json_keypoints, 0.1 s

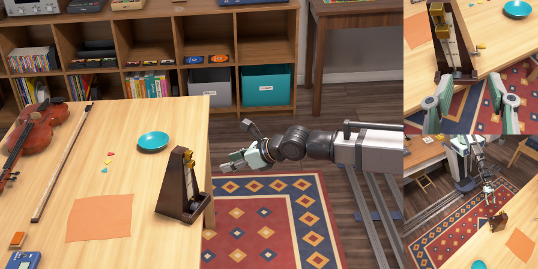R 757 -323 189, 77 -38 -52, -44 -90 1, 45. Camera 725 779 1011, 8 -83 -55, -100 -4 -8
{"arm": {"points": [665.4, -277.5, 251.5, 771.4, -293.9, 188.8, 743.0, -351.9, 189.2]}}

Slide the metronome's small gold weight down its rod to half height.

{"arm": {"points": [703.2, -256.1, 239.9, 810.6, -273.8, 179.9, 781.7, -331.5, 180.0]}}
